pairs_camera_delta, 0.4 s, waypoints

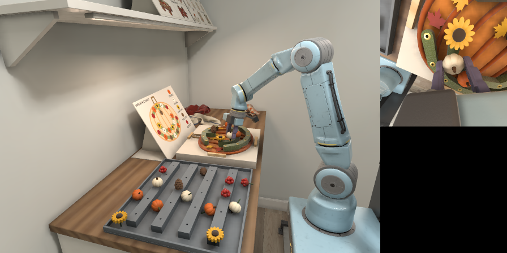R 192 41 1067, -15 95 26, -42 -30 85, 34. Base. Camera 1363, -4 -94 -34

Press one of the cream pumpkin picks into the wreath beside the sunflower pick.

position x=+0 y=+5 z=+2 rotation rx=-0.4 ry=-0.1 rz=+0.2 grip=-34 | base forward=+0 left=+0 turn_left=+0.0
